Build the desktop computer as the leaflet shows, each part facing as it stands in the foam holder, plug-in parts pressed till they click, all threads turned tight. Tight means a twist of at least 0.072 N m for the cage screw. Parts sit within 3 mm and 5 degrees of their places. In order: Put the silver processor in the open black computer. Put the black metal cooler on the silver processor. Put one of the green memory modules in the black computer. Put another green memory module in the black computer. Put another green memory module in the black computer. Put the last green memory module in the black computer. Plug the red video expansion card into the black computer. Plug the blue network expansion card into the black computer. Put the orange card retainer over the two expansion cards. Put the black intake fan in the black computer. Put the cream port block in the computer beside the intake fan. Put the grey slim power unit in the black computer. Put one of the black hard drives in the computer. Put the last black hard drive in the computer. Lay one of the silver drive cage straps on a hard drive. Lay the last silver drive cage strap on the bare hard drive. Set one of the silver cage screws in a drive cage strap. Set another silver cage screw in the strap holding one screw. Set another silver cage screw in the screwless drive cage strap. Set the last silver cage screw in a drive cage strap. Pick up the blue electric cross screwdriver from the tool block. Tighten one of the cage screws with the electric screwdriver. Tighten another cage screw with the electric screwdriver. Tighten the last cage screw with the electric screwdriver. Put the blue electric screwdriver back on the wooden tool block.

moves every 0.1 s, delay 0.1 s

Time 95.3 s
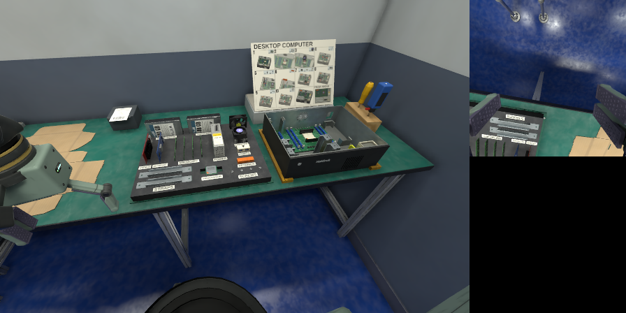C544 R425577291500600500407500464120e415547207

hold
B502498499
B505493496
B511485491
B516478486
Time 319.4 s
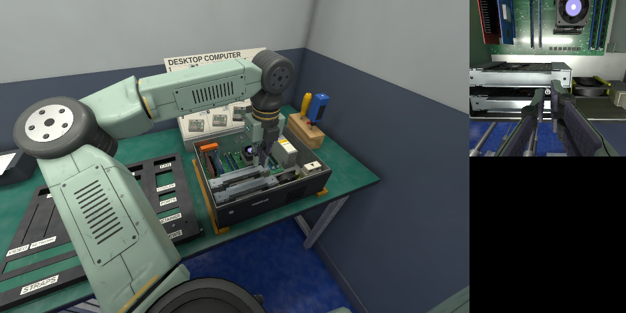C544 R516595347499600499593501537008e435545310

R507512505
R501508501
hold
hold
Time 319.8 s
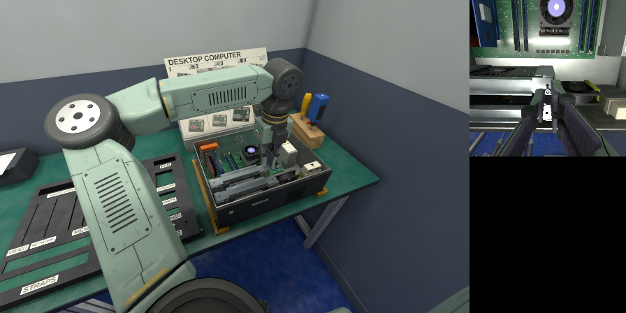C544 R521600351500600500593500537008e439546314

hold
R500502500
R500504499500501500500
R500508499
R499510500
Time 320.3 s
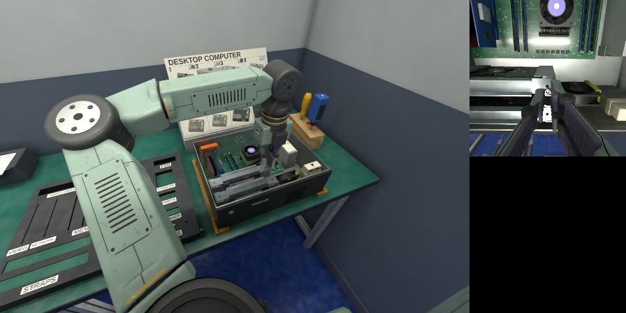C544 R521601350500600500593500536008e439546314

R499509500
R500506500
R500503500
hold
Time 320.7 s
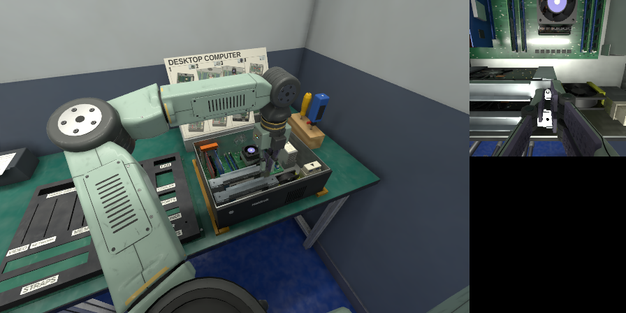C544 R521604350500600500593500536008e438548314

hold
R500502500499500500510
R500502500499500500506
hold
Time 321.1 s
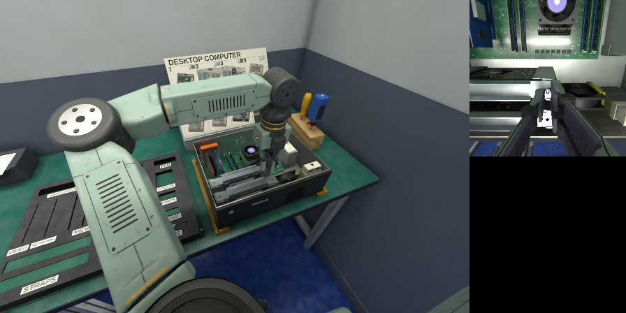C544 R521604350500600500593500536009e438548314

hold
hold
hold
R500494500
R499487499
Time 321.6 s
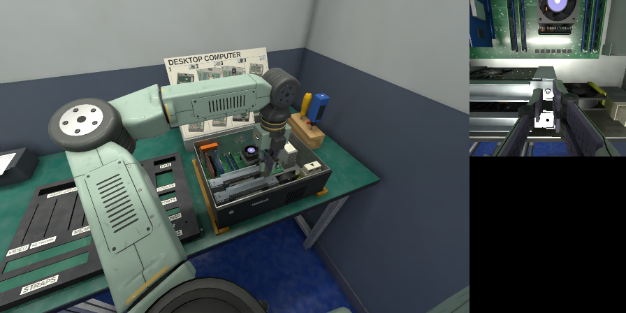C544 R521604350500600499593500536014e438548314

R492483496
R484484491500500500504
R471488483
R460492476
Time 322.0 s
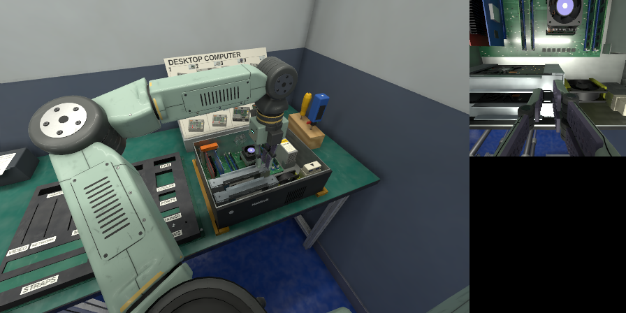C544 R516598348500600500593500536017e436545311

R453496472e461507461
R452499472e461512458
R452501472e464514455
R451502471e466515451
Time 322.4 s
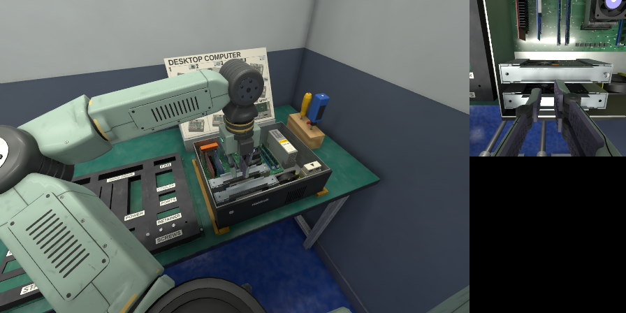C544 R497596336500600500593500536018e420547295

R451504470e470517449
R452506471e474516446
R452510472e480506438
R453514473e484507436
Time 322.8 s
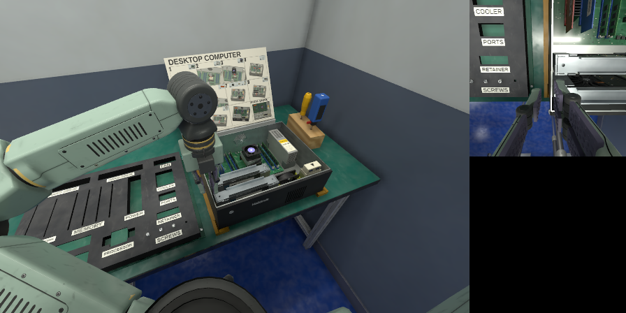C544 R476598324501600500593499536018e407554273

R455520473e490508437
R459526475e495509441
R469532481e497514455
R478536487
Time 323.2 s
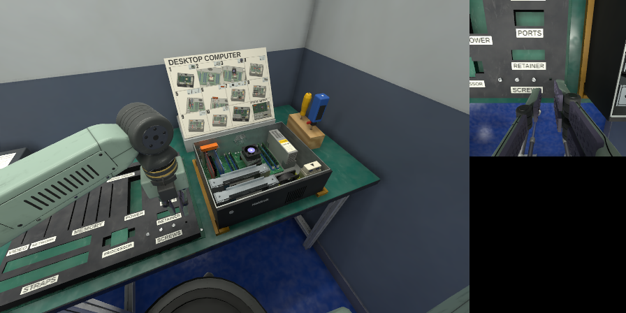C544 R458607313500600500593500536018e402558246

R488530493
R495519497
R499509500
hold
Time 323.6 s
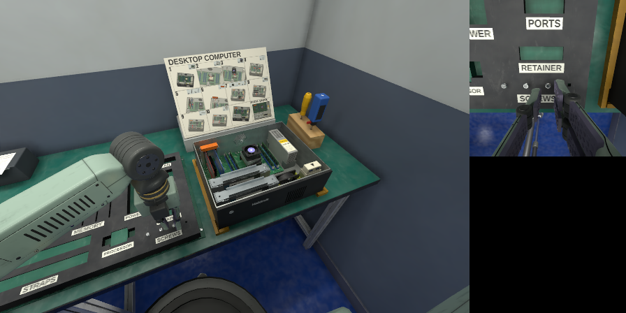C544 R454618311500600499593500536018e401565238

hold
hold
R500502500
R500504500
R500507500501500500500
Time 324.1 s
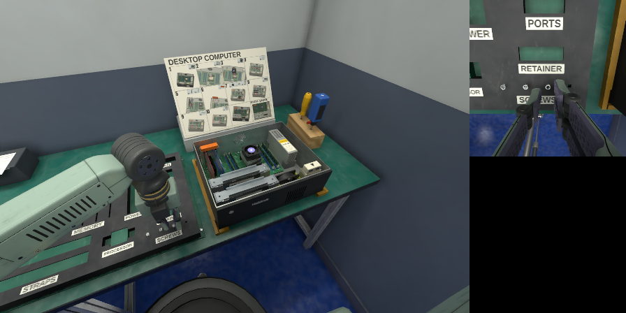C544 R453619311500600500593500536018e401565238

R501509499
R500508499
R500505500500499500500
R500503500
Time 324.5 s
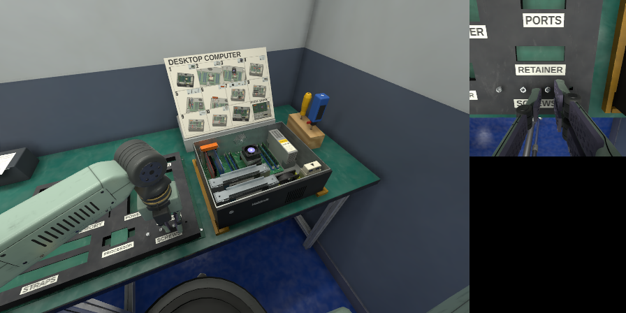C544 R454622311500600500593500536018e401567237

hold
hold
R500500500500500500482
hold
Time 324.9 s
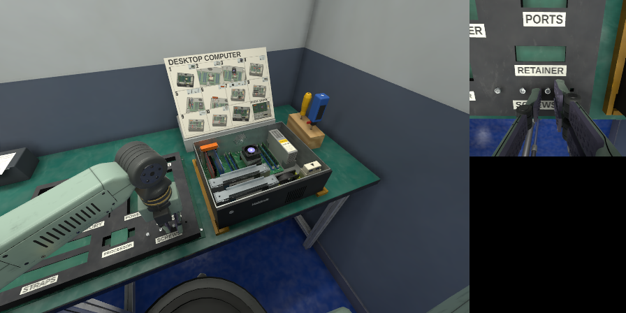C544 R454623311500600500593500537018e401567237

hold
hold
hold
hold
